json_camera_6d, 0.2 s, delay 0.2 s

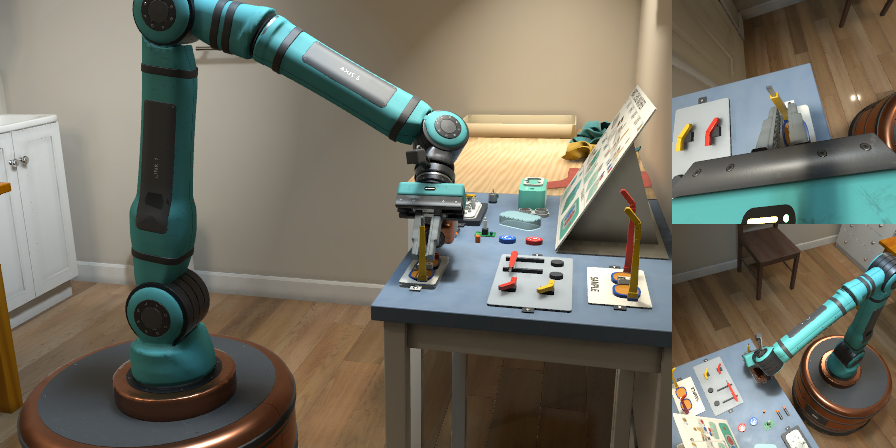R 143 45 1215, -19 87 -46, -95 -5 30, 13. Camera 432, -3 -96 -27
{"arm": {"position": [0.143, 0.045, 1.215], "rotation": [-0.243, -0.492, -0.836, -0.952, -0.047, 0.304], "gripper": 0.013}}

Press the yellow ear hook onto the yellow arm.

{"arm": {"position": [0.146, 0.038, 1.222], "rotation": [-0.242, -0.492, -0.836, -0.952, -0.048, 0.304], "gripper": 0.020}}
